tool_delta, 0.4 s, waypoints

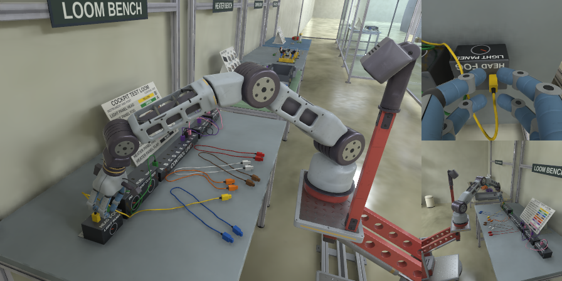R -285 560 679, -30 95 11, -34 0 -94, 12, tips 18 -14 146, 18 14 147, -18 14 146, -18 -14 147. Base. Camera 679, 2 44 90, 100 -4 0

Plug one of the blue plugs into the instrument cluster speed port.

R549483431496529512524t500487500i500513500m500513500r500487500
